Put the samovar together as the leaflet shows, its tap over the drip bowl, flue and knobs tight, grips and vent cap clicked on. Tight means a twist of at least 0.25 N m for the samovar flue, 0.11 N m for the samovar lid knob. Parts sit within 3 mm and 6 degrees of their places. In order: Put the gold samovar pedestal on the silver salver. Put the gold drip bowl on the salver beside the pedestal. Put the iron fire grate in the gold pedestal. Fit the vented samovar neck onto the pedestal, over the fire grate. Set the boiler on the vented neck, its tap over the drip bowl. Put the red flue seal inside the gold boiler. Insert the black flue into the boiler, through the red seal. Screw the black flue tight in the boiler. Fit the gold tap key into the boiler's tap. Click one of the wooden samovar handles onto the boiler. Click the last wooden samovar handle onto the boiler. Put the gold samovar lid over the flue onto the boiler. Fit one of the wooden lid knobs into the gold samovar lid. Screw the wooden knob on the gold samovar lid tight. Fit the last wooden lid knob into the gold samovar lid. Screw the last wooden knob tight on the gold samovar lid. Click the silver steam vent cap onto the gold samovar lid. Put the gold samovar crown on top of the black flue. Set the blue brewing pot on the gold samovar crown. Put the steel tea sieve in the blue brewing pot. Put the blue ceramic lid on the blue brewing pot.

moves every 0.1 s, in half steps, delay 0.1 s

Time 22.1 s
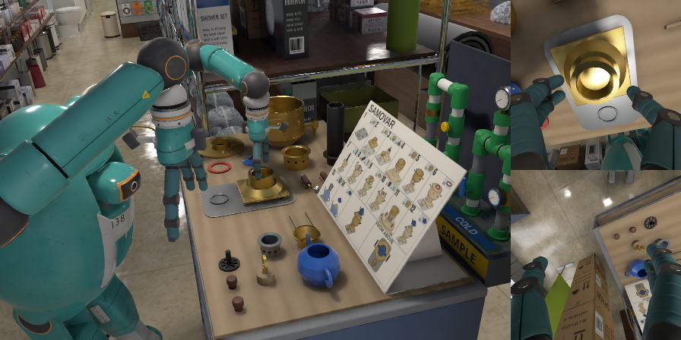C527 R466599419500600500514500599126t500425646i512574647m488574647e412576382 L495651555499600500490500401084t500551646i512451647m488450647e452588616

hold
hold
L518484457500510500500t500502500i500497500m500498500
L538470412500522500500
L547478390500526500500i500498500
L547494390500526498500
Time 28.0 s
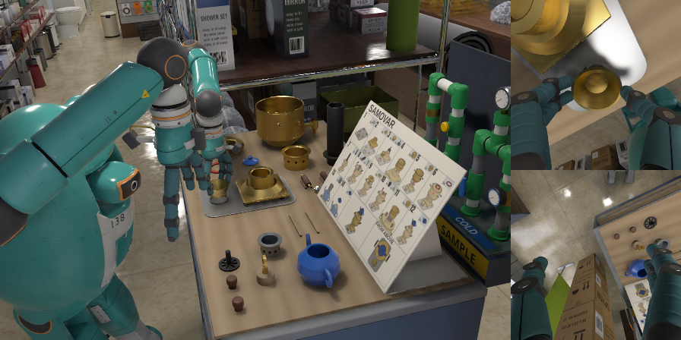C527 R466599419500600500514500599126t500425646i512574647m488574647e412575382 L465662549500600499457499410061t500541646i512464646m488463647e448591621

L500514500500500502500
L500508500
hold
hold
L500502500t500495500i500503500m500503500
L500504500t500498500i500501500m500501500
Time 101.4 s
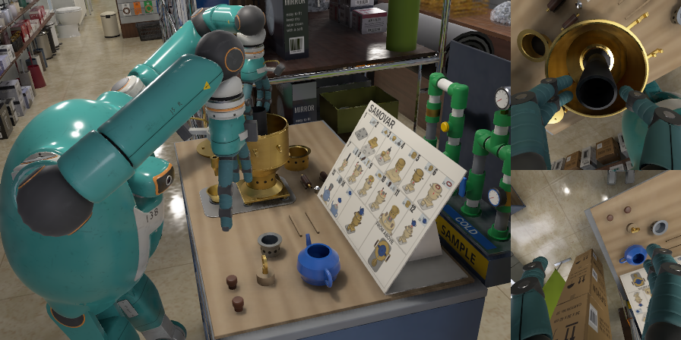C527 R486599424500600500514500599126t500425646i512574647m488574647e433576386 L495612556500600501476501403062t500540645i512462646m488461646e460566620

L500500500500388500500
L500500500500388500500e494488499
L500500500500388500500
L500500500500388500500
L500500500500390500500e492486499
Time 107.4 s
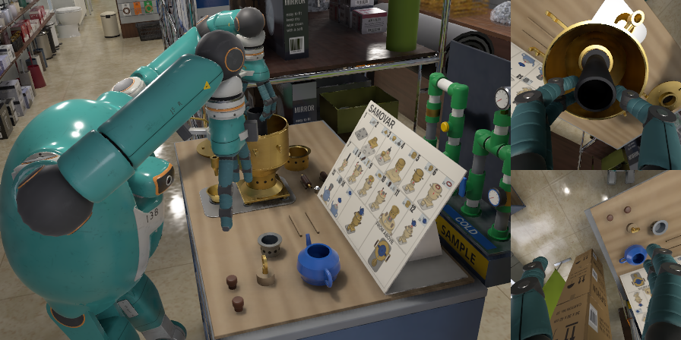C527 R486599424500600500514500599126t500425646i512574647m488574647e432575386 L494614556501600500423501564044t500531645i512470646m488471646e463573622

L500500500500490500500t500501500i500499500m500499500
L500498500500490498500t500502500i500498500m500498500
L500498500500490498500t500503500i500497500m500497500
L500498500500484500500t500504500i500496500m500496500
L500498500500448500500t500507500i500493500m500493500
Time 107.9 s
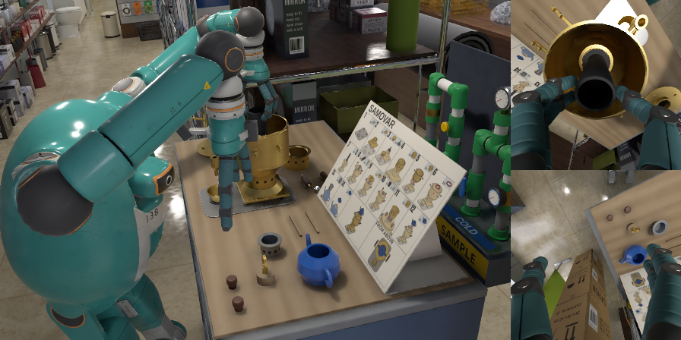C527 R486599424500600500514500599126t500425646i512574647m488574647e432575386 L494613556501600500416501555051t500535645i512467646m488467646e463573622

L500498500500410500500e494488499
L500498500500394500500
L500498500500392500500t500501500
L500500500500390500500e492482497
L500500500500390500500
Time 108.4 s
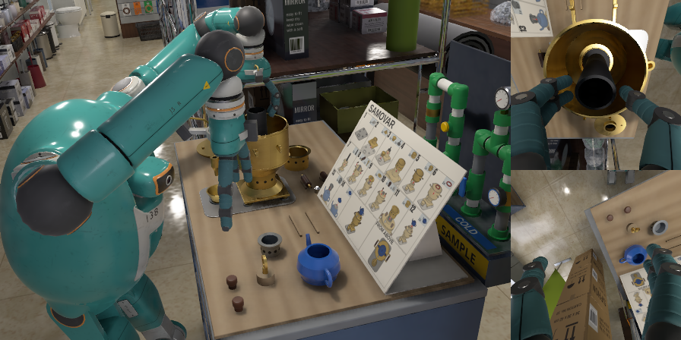C527 R486599424500600500514500599126t500425646i512574647m488574647e432576386 L494613556501600501407501464062t500540645i512461646m488461646e461569621

L500500500500390500500
L500498500500390498500
L500500500500390498500e490484499
L500500500500390500500
L500500500500390500500
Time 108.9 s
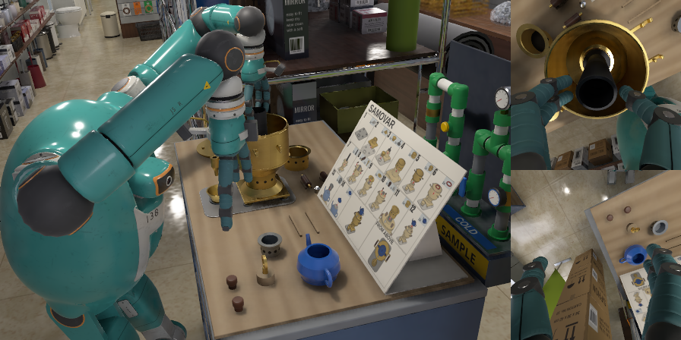C527 R486599424500600500514500599126t500425646i512574647m488574647e433576386 L494613556500600501484501401062t500540645i512461646m488461646e459566620

L500500500500390500500
L500502500500390500500e492486499
L500502500500390500500
L500502500500390500500
L500504500500398500500
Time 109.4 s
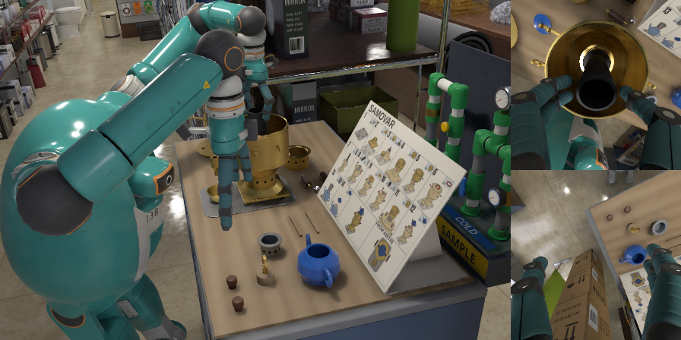C527 R486599424500600500514500599126t500425646i512574647m488574647e432575386 L494613556499600500577501436062t500540645i512461646m488461646e458563620

L500502500500436500500
hold
hold
hold
L500500500500496500500t500495500i500505500m500505500
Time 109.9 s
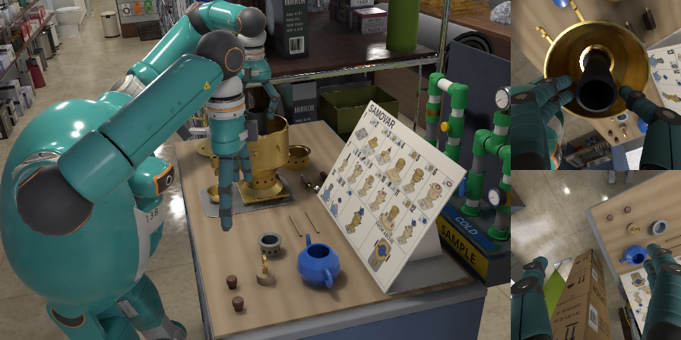C527 R486599424500600500514500599126t500425646i512574647m488574647e432575386 L494614556499600500592501460062t500540645i512461646m488461646e457563620

L500500500500492500500
L500500500500492500500t500495500i500505500m500505500e495494497
L500500500500492500500t500495500i500505500m500505500
L500500500500498500500t500495500i500505500m500505500
L500500500500506500500t500499500i500505500m500505500
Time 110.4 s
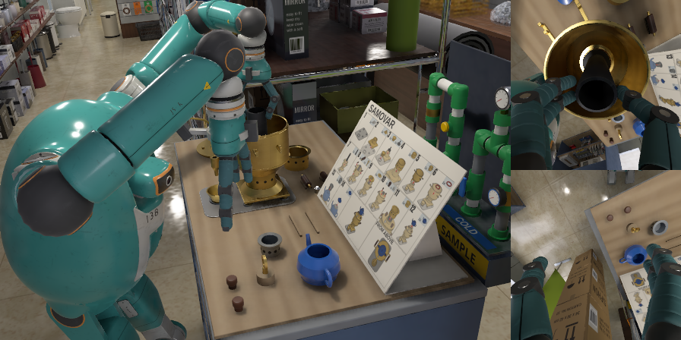C527 R486599424500600500514500599126t500425646i512574647m488574647e432576386 L494614556499600500594501465049t500534646i512468646m488468646e457562620

L500500500500510500500t500501500i500505500m500505500
L500500500500516500500i500505500m500499500
L500500500500548500500t500493498i500503499m500503499
L500500500500582500500t500481495i500510497m500511497
L500502500500598500500t500471491i500518495m500520495e504508501
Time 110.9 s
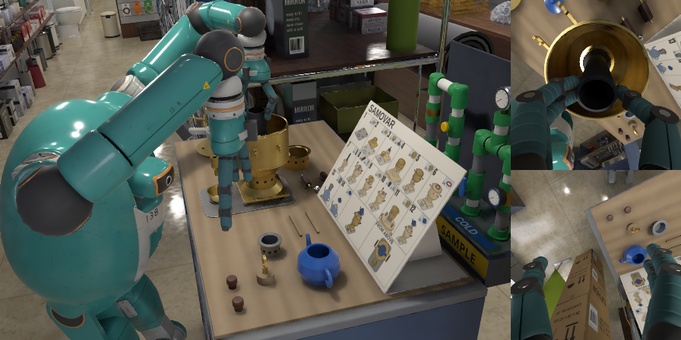C527 R486599424500600500514500599126t500425646i512574647m488574647e432576386 L494614556499600500575501434045t500533645i512471646m488471646e458564620

L500500500500602500500t500471490i500520494m500521494
L498500500500602500500i500521494m500522494
L498500502500602500500t500472490
L498500502500602500500e503508504
L498500500500602500500
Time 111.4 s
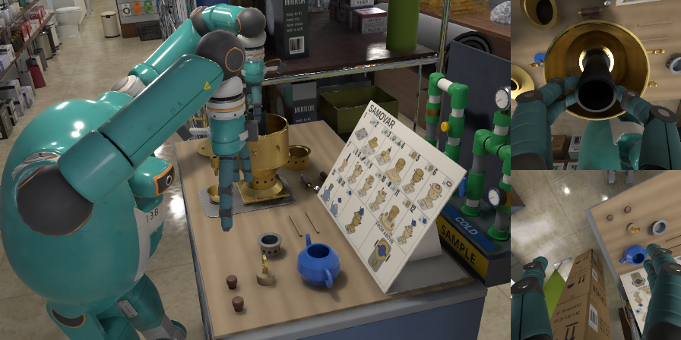C527 R486599424500600500514500599126t500425646i512574647m488574647e432575386 L495614556500600501489501401043t500532645i512472646m488472646e460566621

L498500502500602500500
L498500502500602500500e503508504
L498500502500602500500
L498500502500602500500
L500500502500602500500
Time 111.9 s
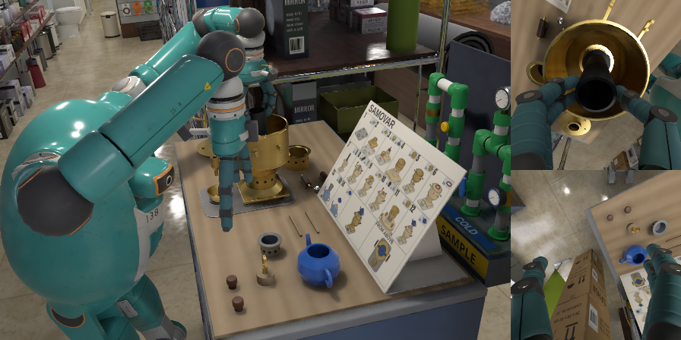C527 R486599424500600500514500599126t500425646i512574647m488574647e432575386 L495614556502600501408502461043t500531645i512471646m488471646e461569621

L500500502500602502500e504508501
L500500502500602502500
L500500502500596500500
L500500502500562500500
hold
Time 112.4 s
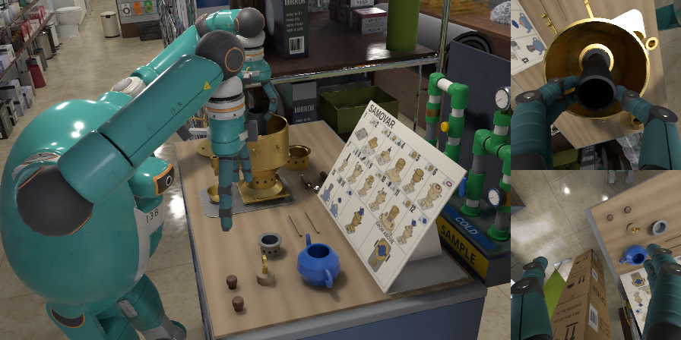C527 R486599424500600500514500599126t500425646i512574647m488574647e433576386 L495614557502600500405501531043t500531645i512470646m488473646e462572622

Li500524493m500519494
L497500496500504500500
Lt500479494i500518495m500515496
L497498496t500493499i500506499m500505499
Lt500501500i500499500m500499500
L497498496t500502500i500498500m500498500
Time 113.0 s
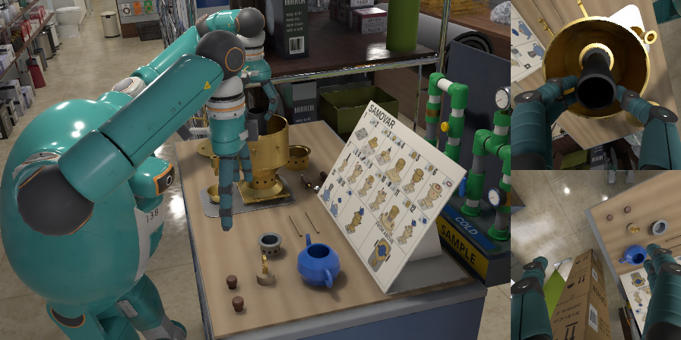C527 R486599424500600500514500599126t500425646i512574647m488574647e432576386 L495614557502600500406501533045t500532645i512469647m488471646e462572622

Lt500503500i500497500m500497500
Lt500504500i500496500m500497500
L500496498t500511500i500490500m500486500
L500482500t500509500
L500468502500498500500m500491500
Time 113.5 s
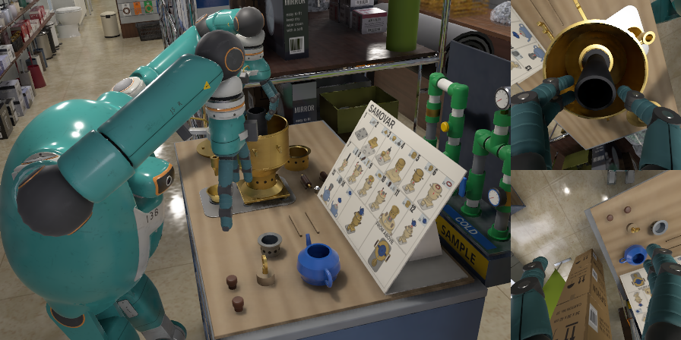C527 R486599424500600500514500599126t500425646i512574647m488574647e432576386 L495612556502600500406501534065t500542645i512460647m488460647e462572621

L503462504
L503464504500498500500
L500478502
L500492500
Le496492499
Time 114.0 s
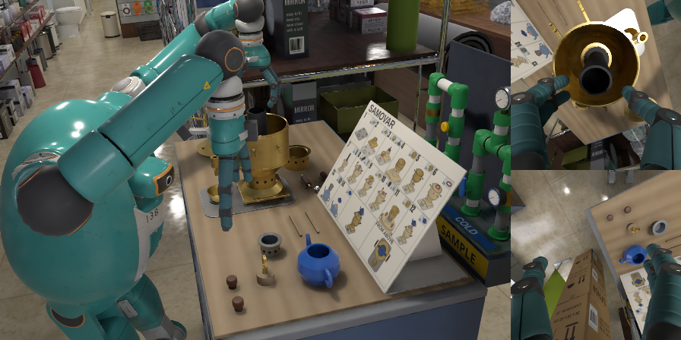C527 R486599424500600500514500599126t500425646i512574647m488574647e432576386 L495605557501600500406501533069t500544645i512458647m488457647e462570620

hold
hold
hold
hold
R502534526508526497500t500508500i500492500m500492500e489500493 L502486540
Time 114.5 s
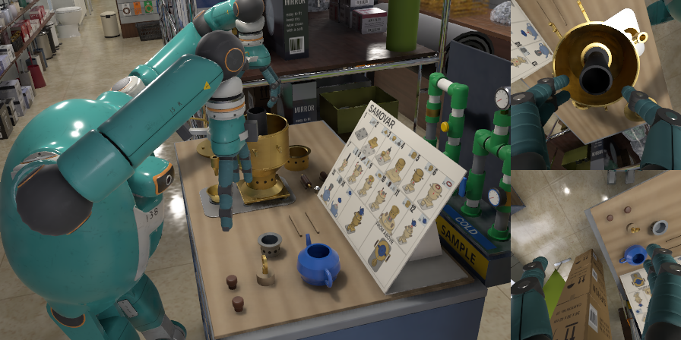C527 R486599424500600500514500599126t500425646i512574647m488574647e432575387 L495605557501600500406501533069t500544645i512458647m488457647e462569620

R505570552513550494500t500512500i500488500m500488500e484506488 L501476579
R505584562515558494500t500511500i500489500m500489500e488514488 L501480593
R505582562517560492500t500509499i500490499m500490499e492522487 L501492591
R504584560517560490500t500507500i500489500m500489500e496526488 L501516581
R504586560515558490500t500506500i500489500m500489500 L502542568502500502500
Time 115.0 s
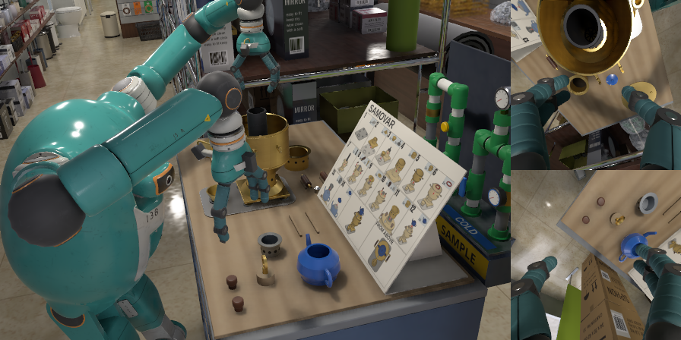C527 R488621439510599510561486578099t500441646i512556647m488556647e430580384 L495603579501600499406501533069t500544645i512457647m488457647e450573632

R504582560514558488500t500506500i500488500m500488500 L502562558
R504584560512558488500t500507500i500489500m500489500 L501580552
R504582558510558486500t500507500i500489500m500489500 L500586546
R504580556510554486500t500508500i500488500m500488500 L502580540500500500500
R508576543509540489500t500509500i500488500m500488500 L501550524
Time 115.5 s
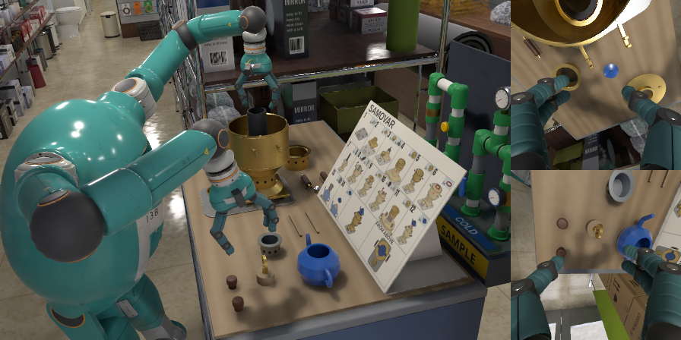C527 R491643455529595509589470534072t500451646i512540647m488540647e437586385 L496623593501600500406501533069t500544645i512457647m488457647e440579640

R510568529505528493500t500509500i500488500m500488500
R508540515501516496500t500509500i500488500m500488500
Rt500510500i500487500m500487500 L500500498
R500500500t500512500i500494500m500494500
Rt500512500i500494500m500494500
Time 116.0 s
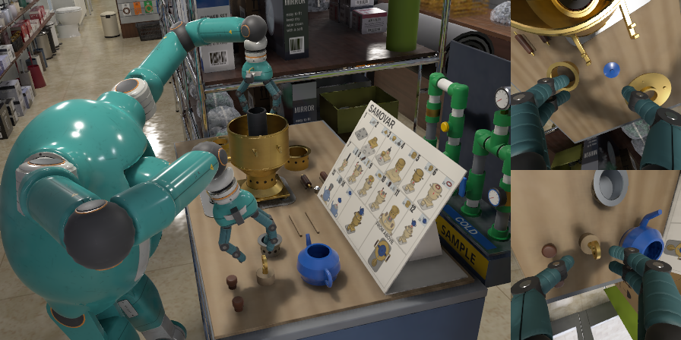C527 R492653459533594507592466521038t500467646i512522647m488522647e443591388 L496625594501600500406501533069t500544645i512457647m488457647e439580640

Rt500513500
Rt500502499i500497499m500497499
Rt500508498i500492498m500492498
Rt500503500i500499500m500499500
Rt500509498i500495499m500495499
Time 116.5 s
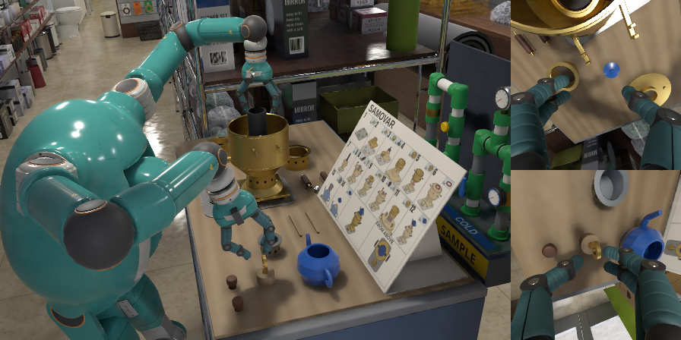C527 R492653459533594507592466521021t500478645i512516646m488516646e443591388 L496625594501600500406501533069t500544645i512457647m488457647e439580640

Rt500500501i500503501m500503501
Rt500501501
Rt500499501
R502504500
R508514501
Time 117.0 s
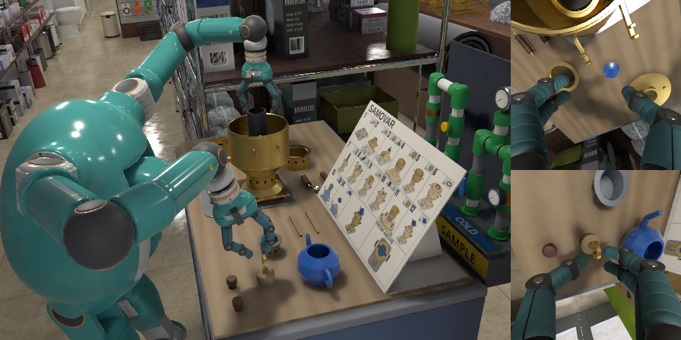C527 R493653459533594507592466521022t500480646i512519647m488519647e443591388 L496625594501600500406501533069t500544645i512457647m488457647e439580640

R510524503
R510524503
R508520501
R506518501e505504503
R504516501e505502503
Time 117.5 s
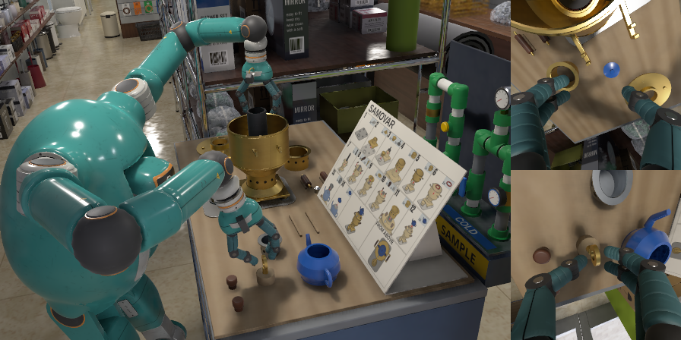C527 R495659460533594507592466521022t500480646i512519647m488519647e445594389 L496625594501600500406501533069t500544645i512457647m488457647e439580640

R502508502
hold
L500498500
hold
Rt500505500i500495500m500495500
hold
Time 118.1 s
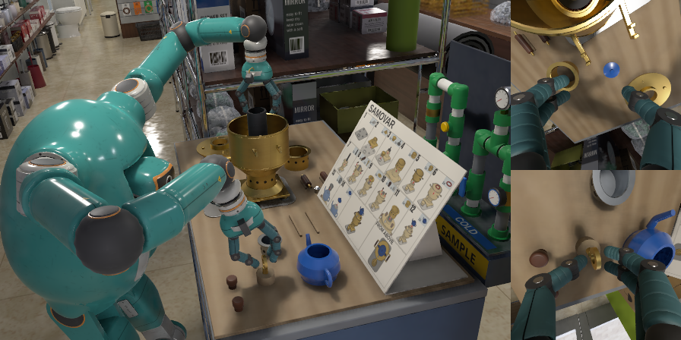C527 R495660460533594507592466521022t500480646i512519647m488519647e446594389 L496625594501600500406501533069t500544645i512457647m488457647e439580640

Rt500505500i500495500m500495500
Rt500505500i500494500m500494500
Rt500505500i500495500m500495500
Rt500505500i500494500m500494500
Rt500505500i500494500m500494500
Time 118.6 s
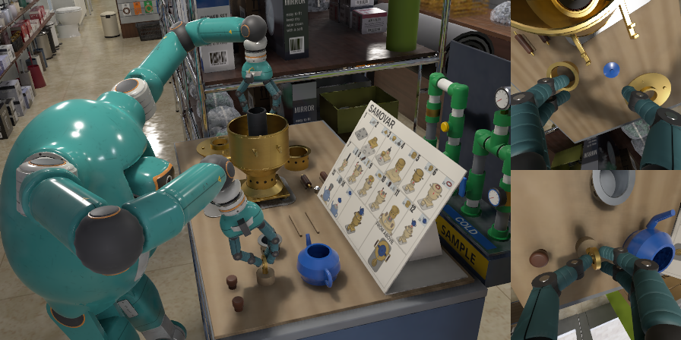C527 R495660460533594507592466521005t500488646i512511647m488511647e446594389 L496625594501600500406501533069t500544645i512457647m488457647e439580640

Rt500501500i500497500m500494500
Rt500506497i500495497m500495497
Rt500514492i500489494m500490494
Rt500522488i500484492m500485492
Rt500520489m500486493
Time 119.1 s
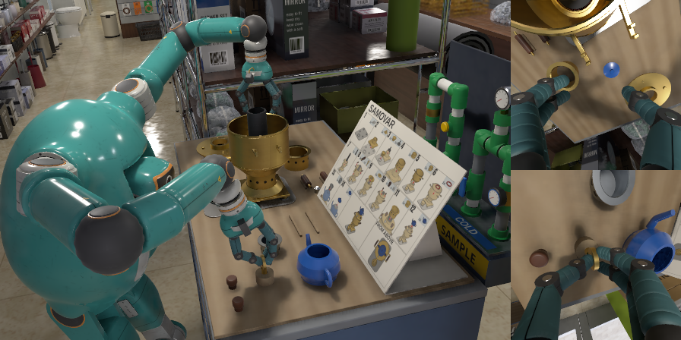C527 R495660460533594507592466521000t500491645i512507646m488507646e446594389 L496625594501600500406501533069t500544645i512457647m488457647e439580640

hold
hold
R502492500
R500484500
R500480500
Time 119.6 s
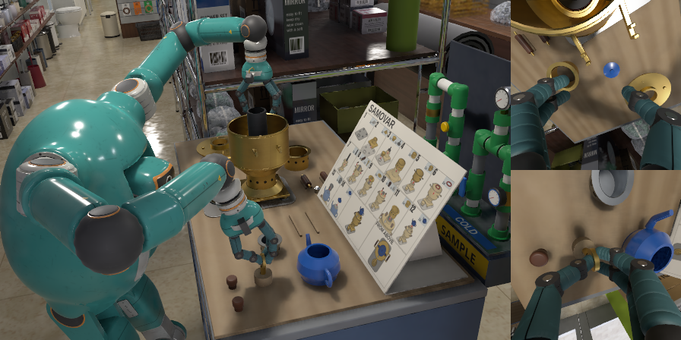C527 R496658460533594507591466521000t500492644i512507646m488507646e445593389 L496625594501600500406501533069t500544645i512457647m488457647e439580640

R500480500
R500472498
R500466500
R500476500
hold
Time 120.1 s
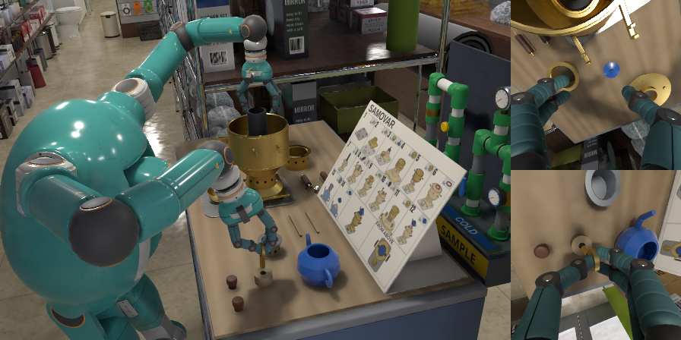C527 R495651460533594507592466521000t500492644i512507646m488507646e444590389 L496625594501600500406501533069t500544645i512457647m488457647e439580640

hold
hold
R485480540
R471458579
R467448596e555466563
R467452594e552462569
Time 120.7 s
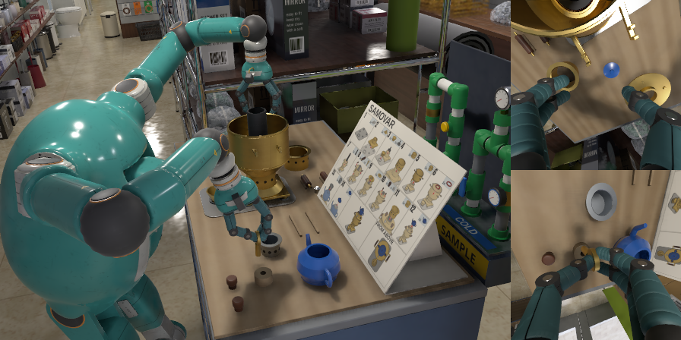C527 R492645471534594507591466521000t500492644i512507646m488506646e452586398 L496625594501600500406501533069t500544645i512457647m488457647e439580640

R464452592502500498500e547460574
R464450592
R466450592
R467452594
R467452594
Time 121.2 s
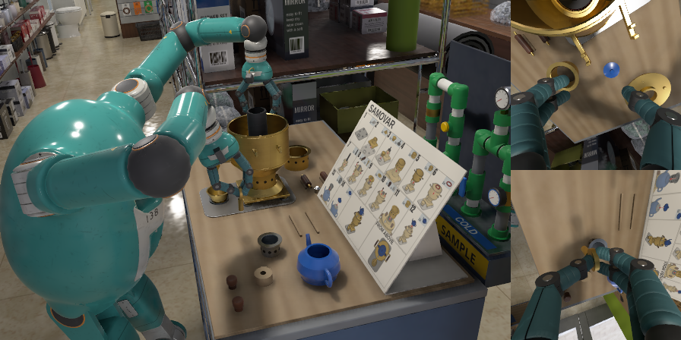C527 R483632496535593508591464521000t500492644i512507646m488506646e464575420 L496625594501600500406501533069t500544645i512457647m488457647e439580640

R466454592502500498500
R467458594
R467466596
R465480598e498470601
R463490598
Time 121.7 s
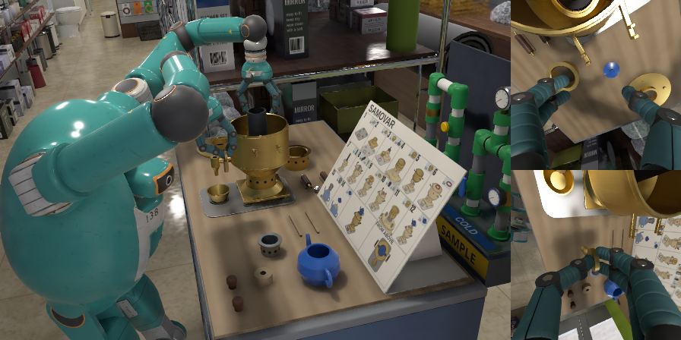C527 R474621523536593508591463521000t500492644i512507646m488506646e467566448 L496625594501600500406501533069t500544645i512457647m488457647e439580640

R463498596502500498500
R466504590
R474512572
R483518549
R491514525502498498500
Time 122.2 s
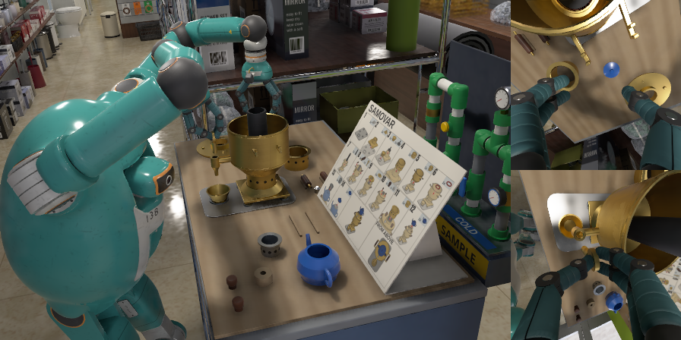C527 R465622547536593508590463521000t500492644i512507646m488506646e464564471 L496625594501600500406501533069t500544645i512457647m488457647e439580640

hold
hold
hold
R502506500
R502512500
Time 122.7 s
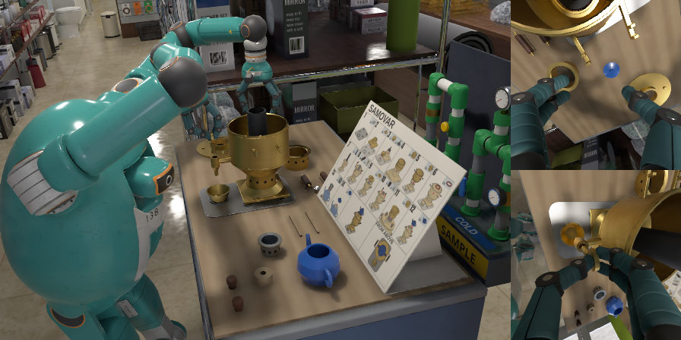C527 R465623548537592509590462521000t500492644i512507646m488506646e464565472 L496625594501600500406501533069t500544645i512457647m488457647e439580640

hold
hold
R500500500
hold
hold
R500504500
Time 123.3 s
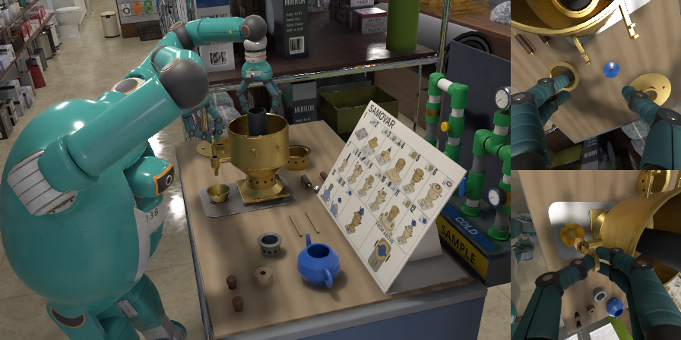C527 R465625548537592509590462521000t500492644i512507646m488506646e464565472 L496625594501600500406501533069t500544645i512457647m488457647e439580640

R500510500
R500512500
R500512500
R500508500
hold
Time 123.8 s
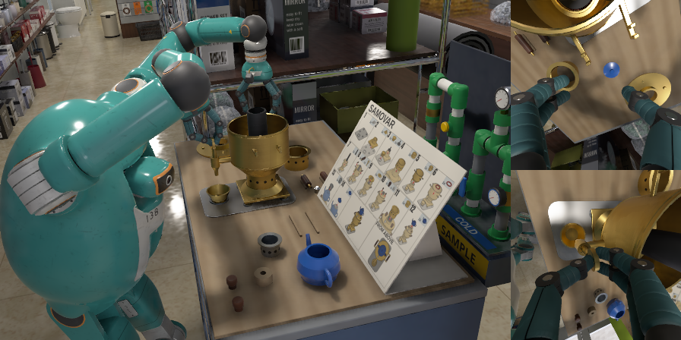C527 R465628548537592509590462521000t500492644i512507646m488506646e465567472 L496625594501600500406501533069t500544645i512457647m488457647e439580640

hold
R500512500
R500522500
R500526500
R500524500
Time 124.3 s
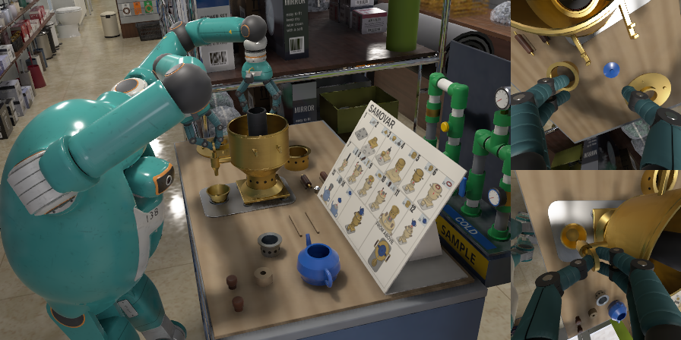C527 R465631548537592509590462521000t500492644i512507646m488506646e466569472 L496625594501600500406501533069t500544645i512457647m488457647e439580640

R500516500
hold
hold
Rt500510496i500493497m500493497
Rt500499500i500499500m500499500
Rt500498500i500501500m500501500
